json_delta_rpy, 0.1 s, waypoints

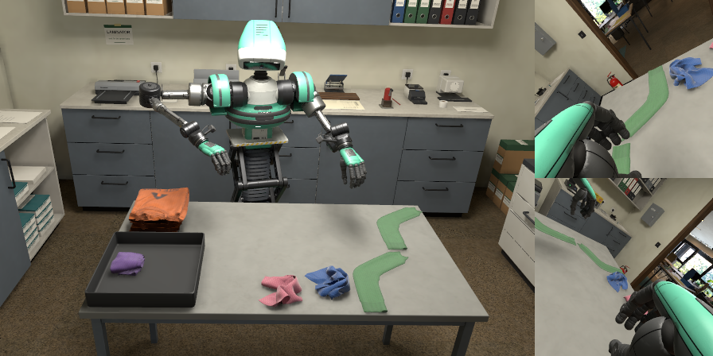R 450 -259 224, 30 23 -93, 73 56 38, 21, tips 15 29 124, 21 65 125, 4 65 125, -13 65 122, -28 68 110. L 635 209 216, 18 2 -98, -98 -10 -18, 42, tips 15 -19 125, 21 -75 125, 4 -75 125, -13 -75 122, -28 -77 109. Base. Camera 2099 -543 1012, -86 25 -44, 26 97 3

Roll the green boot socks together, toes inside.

{"right": {"position": {"x": 0.5, "y": 2.8, "z": 0.6}, "rotation": {"roll": -0.1, "pitch": 0.0, "yaw": 0.3}, "grip": 0.22, "thumb": {"thumb_x": 0.0, "thumb_y": 1.0, "thumb_z": -0.4}, "index": {"index_x": 0.1, "index_y": 0.5, "index_z": -0.5}, "middle": {"middle_x": -0.2, "middle_y": 0.6, "middle_z": 0.8}, "ring": {"ring_x": 0.0, "ring_y": -0.1, "ring_z": 0.0}, "little": {"little_x": 0.1, "little_y": 0.8, "little_z": 0.0}}, "left": {"position": {"x": 0.8, "y": 2.4, "z": -1.0}, "rotation": {"roll": -0.3, "pitch": -0.3, "yaw": 0.6}, "grip": 0.44, "thumb": {"thumb_x": 0.1, "thumb_y": 0.2, "thumb_z": 0.0}, "index": {"index_x": 0.0, "index_y": 0.2, "index_z": 0.0}, "ring": {"ring_x": 0.1, "ring_y": 0.6, "ring_z": 0.0}, "little": {"little_x": 0.1, "little_y": 0.5, "little_z": 0.0}}, "base": {"forward": 11.4, "left": 35.1, "turn_left": 0.0}}
